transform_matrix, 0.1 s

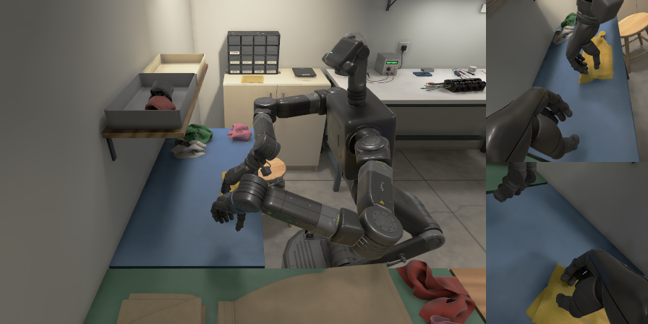R 500 200 839, 1 1 -100, 99 11 1, 20, tips 15 29 124, 21 64 126, 4 65 125, -12 65 121, -28 67 110. L 503 385 901, 1 -3 -100, -54 84 -3, 31, tips 15 -24 124, 21 -70 125, 4 -70 125, -13 -70 122, -27 -72 109. Base. Camera 480 1033 1538, -1 -84 -55, -100 1 0
right matrix: -0.108 0.994 0.011 0.500 0.994 0.108 0.005 0.200 0.004 0.012 -1.000 0.839; gripper: 0.020; thumb: 0.015 0.029 0.124; index: 0.021 0.064 0.126; middle: 0.004 0.065 0.125; ring: -0.012 0.065 0.121; little: -0.028 0.067 0.110
left matrix: -0.844 -0.536 0.010 0.503 -0.536 0.844 -0.030 0.385 0.007 -0.030 -1.000 0.901; gripper: 0.031; thumb: 0.015 -0.024 0.124; index: 0.021 -0.070 0.125; middle: 0.004 -0.070 0.125; ring: -0.013 -0.070 0.122; little: -0.027 -0.072 0.109
base: 0.000 0.000 0.000

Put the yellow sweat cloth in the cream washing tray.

right matrix: -0.105 0.994 0.011 0.500 0.994 0.105 0.005 0.201 0.004 0.012 -1.000 0.830; gripper: 0.037; thumb: 0.015 0.020 0.124; index: 0.021 0.073 0.125; middle: 0.004 0.073 0.125; ring: -0.012 0.074 0.121; little: -0.028 0.076 0.110
left matrix: -0.844 -0.536 0.010 0.503 -0.536 0.844 -0.030 0.385 0.007 -0.031 -1.000 0.901; middle: 0.004 -0.069 0.125
